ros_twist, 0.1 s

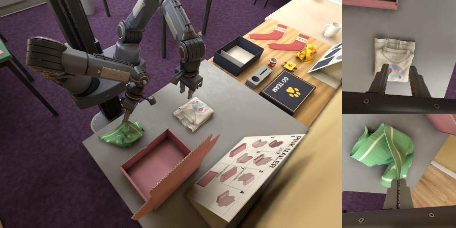R 411 -107 115, 4 -54 -84, 56 -69 47, 2. L 547 142 222, 0 0 -100, -100 0 0, 35. Base. Camera 867 -265 832, -39 39 -83, 68 73 2

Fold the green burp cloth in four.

right_twist: {linear: {x: 0.022, y: -0.044, z: 0.046}, angular: {x: 0.32, y: 0.21, z: 0.43}}
right_gripper: {position: 0.000}
left_twist: {linear: {x: 0.000, y: 0.000, z: 0.000}, angular: {x: 0.00, y: 0.00, z: 0.00}}
left_gripper: {position: 0.035}
cmd_vel: {linear: {x: 0.000, y: 0.000}, angular: {z: 0.00}}
